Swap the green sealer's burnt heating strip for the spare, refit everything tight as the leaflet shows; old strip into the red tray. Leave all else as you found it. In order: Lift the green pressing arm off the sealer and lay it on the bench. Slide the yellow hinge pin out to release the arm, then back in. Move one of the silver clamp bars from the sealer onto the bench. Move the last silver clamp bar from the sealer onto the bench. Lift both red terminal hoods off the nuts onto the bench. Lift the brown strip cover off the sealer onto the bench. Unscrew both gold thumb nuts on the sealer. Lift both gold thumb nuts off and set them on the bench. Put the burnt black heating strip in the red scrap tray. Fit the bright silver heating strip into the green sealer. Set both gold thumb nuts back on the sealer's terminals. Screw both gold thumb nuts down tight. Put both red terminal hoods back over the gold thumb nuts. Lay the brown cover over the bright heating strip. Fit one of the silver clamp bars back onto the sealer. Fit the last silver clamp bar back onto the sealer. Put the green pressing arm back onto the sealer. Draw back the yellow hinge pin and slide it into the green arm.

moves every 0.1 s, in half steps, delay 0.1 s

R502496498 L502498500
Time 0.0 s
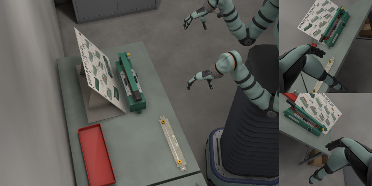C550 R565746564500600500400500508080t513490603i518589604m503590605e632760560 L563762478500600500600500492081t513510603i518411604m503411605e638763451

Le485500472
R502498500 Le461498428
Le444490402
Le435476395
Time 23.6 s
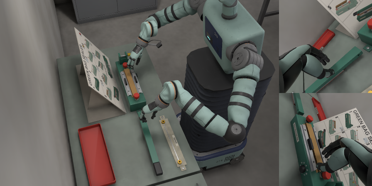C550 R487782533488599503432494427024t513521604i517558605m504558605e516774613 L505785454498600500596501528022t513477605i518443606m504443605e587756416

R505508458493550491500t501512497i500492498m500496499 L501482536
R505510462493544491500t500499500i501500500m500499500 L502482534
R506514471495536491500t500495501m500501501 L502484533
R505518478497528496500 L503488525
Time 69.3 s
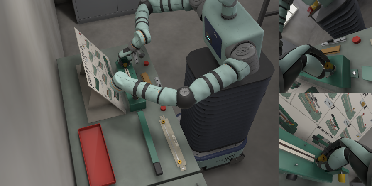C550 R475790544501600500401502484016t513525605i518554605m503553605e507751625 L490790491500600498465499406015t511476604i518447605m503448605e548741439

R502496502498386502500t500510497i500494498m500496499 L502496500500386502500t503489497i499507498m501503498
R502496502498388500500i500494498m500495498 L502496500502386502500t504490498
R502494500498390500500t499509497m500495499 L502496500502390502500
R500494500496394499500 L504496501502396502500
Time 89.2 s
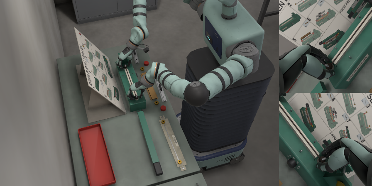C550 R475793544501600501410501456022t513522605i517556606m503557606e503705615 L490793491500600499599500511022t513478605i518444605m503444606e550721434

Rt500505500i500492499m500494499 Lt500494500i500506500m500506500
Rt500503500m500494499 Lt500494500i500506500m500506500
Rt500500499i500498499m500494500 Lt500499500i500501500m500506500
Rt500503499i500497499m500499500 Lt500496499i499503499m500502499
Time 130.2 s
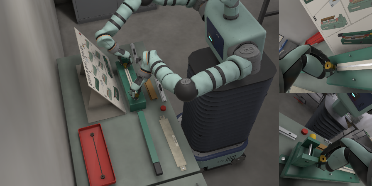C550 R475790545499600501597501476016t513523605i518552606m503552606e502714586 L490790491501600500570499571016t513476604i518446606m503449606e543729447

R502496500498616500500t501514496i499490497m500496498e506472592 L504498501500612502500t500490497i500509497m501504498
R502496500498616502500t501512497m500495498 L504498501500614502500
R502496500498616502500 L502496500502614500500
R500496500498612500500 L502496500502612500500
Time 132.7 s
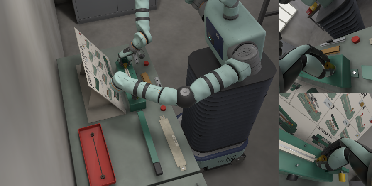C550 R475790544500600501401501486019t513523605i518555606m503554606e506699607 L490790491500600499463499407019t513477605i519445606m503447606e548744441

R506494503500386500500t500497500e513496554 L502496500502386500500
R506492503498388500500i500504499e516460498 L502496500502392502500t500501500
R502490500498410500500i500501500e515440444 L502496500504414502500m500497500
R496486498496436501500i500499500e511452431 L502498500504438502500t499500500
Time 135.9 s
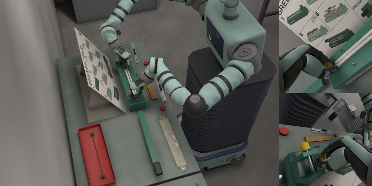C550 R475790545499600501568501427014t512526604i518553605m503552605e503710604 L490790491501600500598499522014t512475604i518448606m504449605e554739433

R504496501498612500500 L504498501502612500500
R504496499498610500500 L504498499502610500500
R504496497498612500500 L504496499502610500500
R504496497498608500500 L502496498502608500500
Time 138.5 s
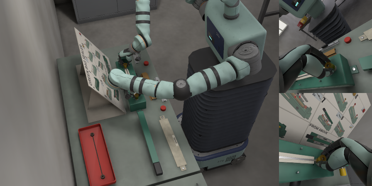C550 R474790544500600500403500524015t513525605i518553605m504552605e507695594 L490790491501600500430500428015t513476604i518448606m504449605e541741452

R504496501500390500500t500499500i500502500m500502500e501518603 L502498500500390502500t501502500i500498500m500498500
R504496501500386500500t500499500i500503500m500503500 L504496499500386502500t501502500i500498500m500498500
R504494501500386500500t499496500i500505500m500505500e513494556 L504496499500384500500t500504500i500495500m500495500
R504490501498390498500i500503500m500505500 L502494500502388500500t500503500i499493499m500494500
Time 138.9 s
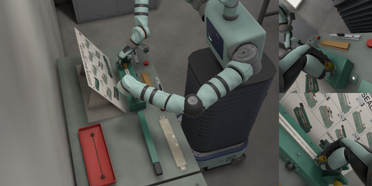C550 R475790544500600501411500454019t513523605i518555605m504554606e507698610 L490790491501600499494499400020t513478604i518445607m504447605e551744436

R504490501498412500500i500502500 L504496502504412502500t500501500i499496499m500496500
R500488498498440502500t500499500 L504498501504438502500i500499499
R500490498498452500500e501484458 L502498500502450502500
R500494500500452500500e495504479 L502498500500454500500i500501500
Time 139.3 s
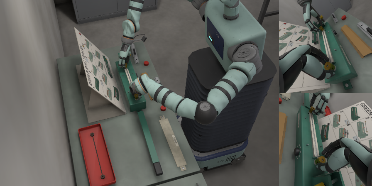C550 R475789544499600500458499409027t513520605i518559605m504559606e510689605 L490790491501600500558499418027t513480604i518440606m504442605e560740427

R503496504502446498500e490516487 L502496502500446500500
R504496502500422500500e480540497 L503496504498422500500
R504498501500400500500e473564507 L504498502498400500500
R502498502502390500500e468584500 L500496502500390500500e482502514
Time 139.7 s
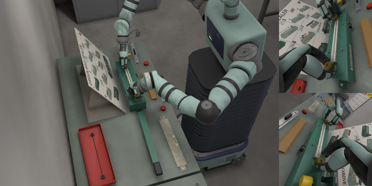C550 R475788543499600499514499401027t513519605i518559605m504559606e507696604 L491790491501600499592498462026t513480604i518441606m504442605e559736427

R499500506502388500500t500501500 L498494502500386502500
R501504508502388500500 L500498502498384500500
R504504502502386500500 L502498500498384500500e434482576
R504504501502386500500e493556410 L502496500498386500500
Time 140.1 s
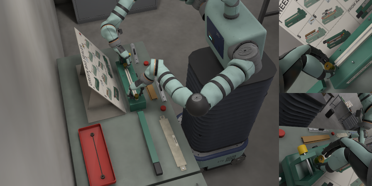C550 R474789545499600500584501446026t513520605i518559605m504559606e502710592 L490790491501600501589498545026t513480604i518441606m504442605e548734439

R504506499502398498500 L502494500498398502500
R504502499502440498500 L504494501496438499500
R506496499500480500500
R508496501 L504494501500496500500
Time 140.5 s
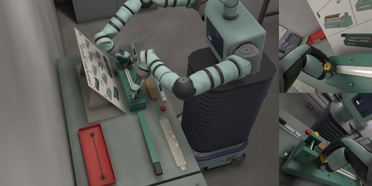C550 R474790544500600500600500501026t513520605i518559605m504559606e503715581 L490790491500600500550500587026t513480604i518441606m504442605e541729450

L504496502
hold
L502498500
hold
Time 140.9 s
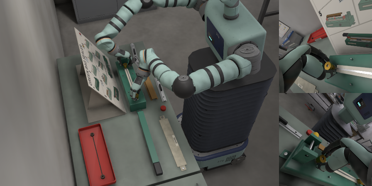C550 R474790544500600500600500502026t513520605i518559605m504559606e503715581 L490790491500600500548500588026t513480604i518441606m504442605e541729450

hold
R506498503
hold
hold
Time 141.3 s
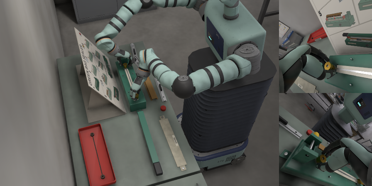C550 R475790544500600500600500502026t513520605i518559605m504559606e503715582 L490790491500600500548500588026t513480604i518441606m504442605e541729450

Rt500502500i500499500m500499500 Li500502500m500501500
R502496500t500506500i500495500m500494500 Lt500495500i500506500m500505500
R502494502t500506500 L502496500498502500500i500506500
R504494502502502500500t500506500i500495500m500494500 Li500506500m500505500
Rt500502500i500494500m500494500 L502496500500502500500t499501500i500506500m500506500
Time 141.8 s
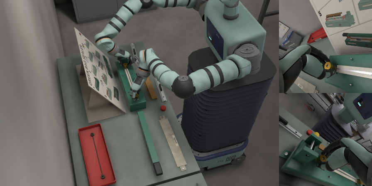C550 R474790545500600500600500502018t513524605i518555606m504555606e503715582 L490790491500600500549500587019t513477604i518445606m504445606e541729450

Rt500505498i500498499m500498499 Li500502500m500506500
R504496501500510500500t501509497i500496498m500498498 L504498501500510500500t500499499i500503499m500501499
R502498502500550500500t501514496i499494498m500497498 L504498502500550500500t500493499i500505499m500500499
R504498502500590502500t501512496 L504498502502590500500t501489497i500507497m500501498
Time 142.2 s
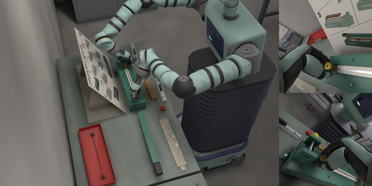C550 R474790545500600501600500493015t513526605i518554605m504553605e502714586 L490790491501600499557500582017t513478604i518448606m504448606e543731446

R506496501498608502500i499493498 L504498502502608500500t501488497i500509497m500503499
R504496501498614502500t502510497m500496498 L504498501500614500500e562528427
R502496500498616500500 L504498501500616500500m500504499
R502496498498614500500 L504496501502614500500
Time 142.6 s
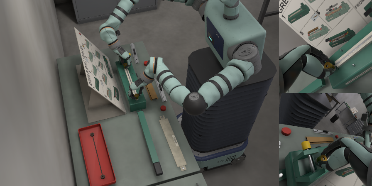C550 R475790545499600501571501430014t512526604i518554605m503553605e503710602 L490790491501600499597499526015t513476604i518448606m504448605e552737434

R502496498498612500500 L504498501502612500500i499510497
R502496498498610500500 L502498498502610500500
R502496498498608500500 L502496496502606498500
R502496496500608502500 L502496498502606498500
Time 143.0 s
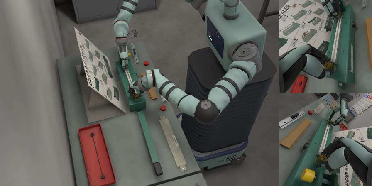C550 R475790544501600500483500401014t513526604i518553605m503553605e509695610 L490790491501600498577498436015t513475604i519448606m503448605e560737426

R501494496500596502500e518442424 L502498498504596499500
R500494498500584502500e512470441 L502496498504584499500
R500496500502578502500e507484448 L502496500502580500500
R498496500502588502500e500498456 L502498500500590500500
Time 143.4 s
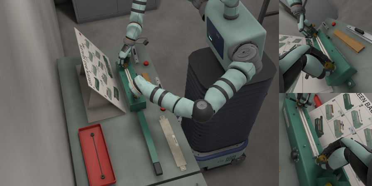C550 R475790544500600499423500436014t513526604i518553605m503553605e512686597 L490790491501600500517500401014t513475604i519448606m503449605e554742433

R498496500500602502500t501510498i500495499m500498500e488522466 L502498500498602500500
R500496500500610500500t500512496i500495498e479540475 L502498500498610500500
R500496502500610500500e478548469 L502496500500610500500
R502498500502574500500t501513496 L502496500500576500500
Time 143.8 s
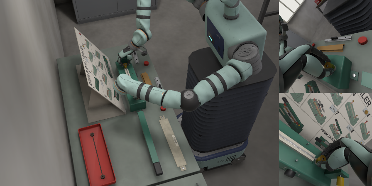C550 R474790544500600500400500499015t513525605i518553605m503552605e509690593 L490790491500600500451500413014t513475604i519448606m503449605e544741447

R502496500502528500500e496512481 L502496500498530500500
R502496500500506500500
hold
Rt501509498 Lt500492498i499509497m500502499
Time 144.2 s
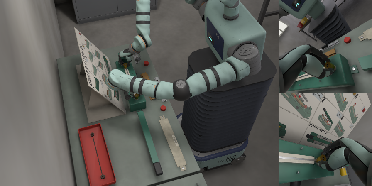C550 R475790544500600501405500532014t513526604i518554605m503552605e508693588 L490790491501600501425501434014t514475604i519448606m503449605e539740456

Rt500504499i500497499m500499499e495508509 Lt500497499i499504499m500501499
R502496500500494500500t500499500i500501500m500501500e491514519 L502496500498494502500t500501500i500499500m500499500
R502498500498458500500t500499500e487524555 L504498501498458502500i500499500m500499500e517522466
R500498500498414500500t500498500i500502500m500502500 L504498501498414500500t500502500i500499500m500498500
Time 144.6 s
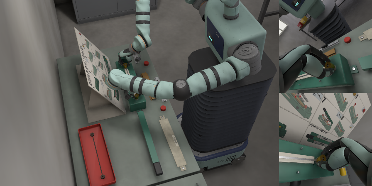C550 R475790544500600501405500530016t513526605i519555605m503553605e507694590 L490790491500600500426500433016t514476604i518446606m503448605e539740456

R502496500500392500500t500498500i500502500m500502500 L504496501500392500500t500502500i500498500m500497500
R502496500500386500500t500497500i500503500m500504500 L502496498500386502500t500504500i500496500m500496500
R502494500498386500500t500497500i500501500m500503500e512502562 L502498498500386502500t500503500
R504492501498388500500m500503500 L502498500502388500500t500501500i500496499m500496500
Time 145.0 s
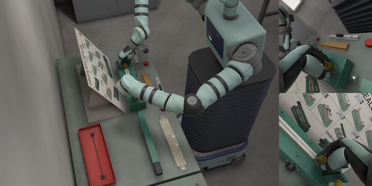C550 R475790544500600501409501459021t513523605i519557605m503556605e507699611 L490790491500600498490498401021t514479604i518444606m503445605e551745438

R502488498498410500500i499500500 L502496500504412501500
R499486496496440501500i499501500 L504496501502440502500t499500500i499499499
R496488498498456502500e507468444 L504498501502456502500
R500494500500460500500e500492468 L502496502502460502500
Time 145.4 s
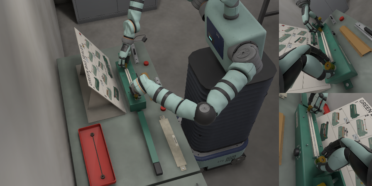C550 R475788543499600499457499410025t513520605i518558605m503559605e511689604 L490790491501600499557499418026t513480604i518441605m503441605e561742427

R503496504502460498500 L502496502500462500500
R503496504500458500500e493510489 L502496502500458500500
R504496499498432500500e481536506 L502498500498432500500e498498502
R504496499500402500500e470568514 L504498502498404500500
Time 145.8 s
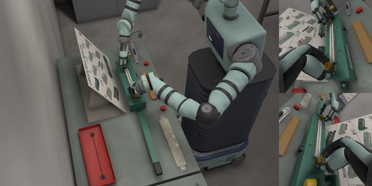C550 R475788544500600500491500400025t513520605i518558605m503559605e509692603 L490790490501600499581499442026t513480604i518441605m503441605e561740426

R501498504502390500500e465584506 L501498504500390500500
R497500508502388500500 L498496502500386500500
R499504506502388500500 L498498500500384502500
R502502500500386500500e484560417 L502494500498384502500
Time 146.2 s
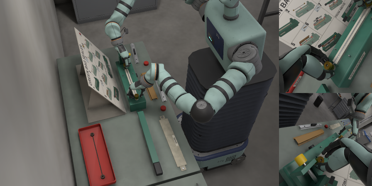C550 R475788544499600500559501419026t513520605i518558605m503559605e504704602 L490791491502600500600498509026t513480604i518441605m503441605e556741431

R506504499500386498500 L504496501498386500500e437462585
R506504501502392498500 L504496501496392499500
R506502501502430500500 L504494501496430499500
R504500499500474500500 L504494501498474500500
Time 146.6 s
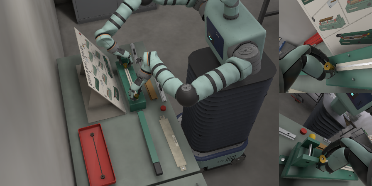C550 R474790545500600500600500497026t513520605i518558605m503559605e503715581 L490790491500600500553500585026t513480604i518441605m503441605e542732449

hold
hold
L502498500
hold
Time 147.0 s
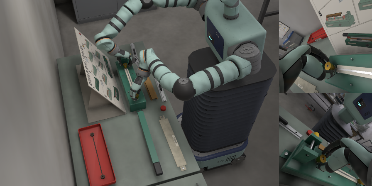C550 R474790544500600500600500502026t513520605i518558605m503559605e503715581 L490790491500600500548500588026t513480604i518441605m503441605e541731450

Rt500506500i500496500m500495500 Lt500496500i500504500m500505500
R506498503e497512508
Rm500495500e496514512 L504496502t500496500i500504500m500505500
R504496502500502500500t500501500i500496501m500494500 Lt500496500i500504500m500505500
Rm500495500 L502496500500502500500i500504500m500505500
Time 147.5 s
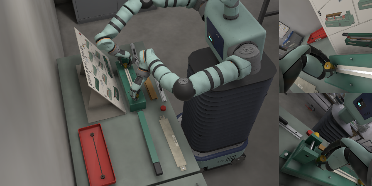C550 R475790545500600500600500502018t513523605i518555605m503554605e502716582 L490790491500600500548500588019t513477604i517445605m503446605e541732450

R506496501500502502500i500495500m500499499 Lt500501500i500504500m500501499
R504498501500524502500t500505499i500498499m500498499 L504498501500524500500t500498500i500501500m500502499
R504498501500568500500t500510498i500496499m501497499 L504498502502568498500t500493498i500503499m500502498
R504496501500600500500t500511497i500496498 L504498502502600498500t501489497i500505498m500504499e552546428
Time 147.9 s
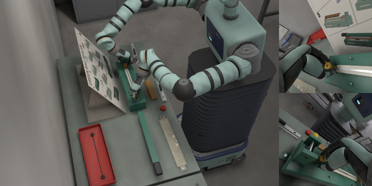C550 R475790545499600500599501487016t513524605i518552606m503552605e502715589 L490790491501600500561500579017t513476605i518446606m503447605e544736445

R504496501498612500500t501511497i500494498m500495498 L504498501502612500500t500490497i500506498
R504496501498616500500t502511497i499494498 L504496501502614502500t500490497i500507498m501505499
R504496501498616500500t502512497i499493498m500494498 L502496500502614502500
R502496500498614500500 L502498498502614500500
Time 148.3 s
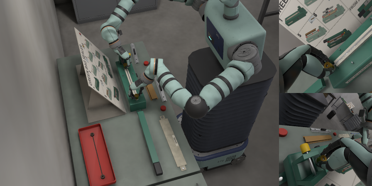C550 R475790545499600501565501424014t512525605i518552605m503552606e503711605 L490790491502600500598498518015t514474604i518447605m503448606e554741433

R502496500498614500500m501495498 L504498499502616500500
R504496499498614500500t502512496 L502496498502614500500
R504496497498614500500 L500496498504612501500
R502496498500602502500e521422414 L500496498504600501500
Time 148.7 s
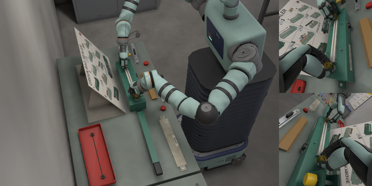C550 R475790544501600500473500404014t512525605i518551605m503552606e509693608 L491790491502600498570498429014t514475604i518448605m504448606e560741427

R500494502502576502500 L502496500504576501500
R499496504502556502500i500497499e508480457 L502496500502558500500
R501496504502550502500t502511497e504490468 L502496500500552500500
R501496504502552500500t501509498i500498499m500495498e502496470 L502496502500550500500
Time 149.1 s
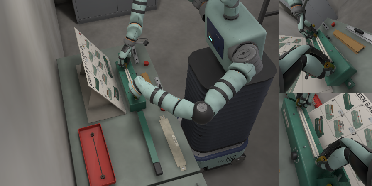C550 R475790544500600499426499433014t513525604i518551605m504552606e511686598 L491790491501600500521500402014t514475604i518447605m504448606e555744433

R500496502500572500500i499496499e496508471 L502496500500570500500
R500496502500596500500i499496499e487524474 L502496500500596500500
R500498502500610500500t503509498e479540473 L500498502500610500500t498491498
R502498502500610500500t505510497m500497499e476552469 L500498502500610500500
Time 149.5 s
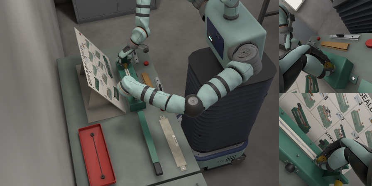C550 R474790544500600499401499488015t511524605i518552606m503551605e509690593 L491790490501600501461501408014t514475604i518447605m504448606e544743447

R506498501502574500500t506512497i499495498 L502496502498574502500
R504498501502530500500t506513497i499494498m500497499 L502496502498530502500
R504498499500506500500i499492497
Rm500496498
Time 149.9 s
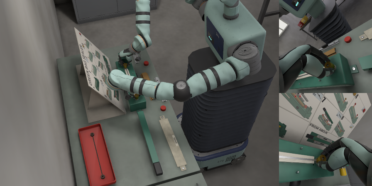C550 R475790544500600501405499531014t512526604i517553606m503551605e508694589 L490790491500600501425501434015t514475604i518447605m504449606e540741456

Ri500491497 Lt499494498i499505498m500503498
Ri500490497
Rt503506498i500494498m500497499 Lt499496499i499503499m500501499
Rt500501500i499499500m500499500 Lt500499500i500501500m500500501
R502498500498482500500t500499500i499501500m500501500e491518525 L504496501500482500500t500501500i501499500m500499500
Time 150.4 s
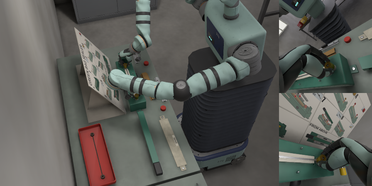C550 R475790544500600501405499531014t512526605i518554605m503552605e508694589 L490791491500600500425500434015t513475604i518446605m504448605e539741457

R502498498498440500500t500499500i500502500m500502500e483536583 L504498501498440500500t500501500i501499500m500499500
R502498498500408500500t500498500i500502500m500502500 L504498501498406500500t501502500i500498500m500498500
R504498502500396500500t500497500i500502500m500502500 L504498501500394500500t501502500i500497500m500497500
R504494501500392500500t500495500i500504500m500506500e510514582 L502494498502392500500t501504500i500496500m500496500
